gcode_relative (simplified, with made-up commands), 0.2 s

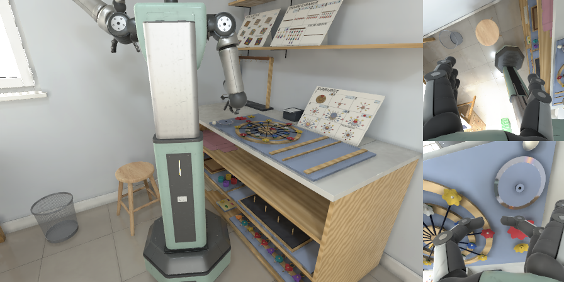R 374 -350 895, -1 0 -100, 95 31 -1, 27, tips 0 -25 129, 23 102 129, 0 20 131, -23 103 129. L 411 331 1315, 0 0 -100, 0 -100 0, 126, tips 0 76 145, 23 -74 147, 0 -74 147, -23 -74 147. Base. Camera -1105 -89 1308, 92 -6 -38, -7 -100 -2

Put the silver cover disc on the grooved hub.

T1 G91 G1 X-0.1 Y0.5 Z-0.1 A0.0 B0.0 C0.0 S25.4
T1 M100 (thumb) 0.0 1.5 0.0
T1 M100 (index) 0.0 0.5 -1.5
T1 M100 (middle) 0.0 2.3 0.3
T1 M100 (ring) 0.0 0.7 -1.2
T2 G91 G1 X0.0 Y0.5 Z-0.1
M100 (base) 5.4 2.4 4.1
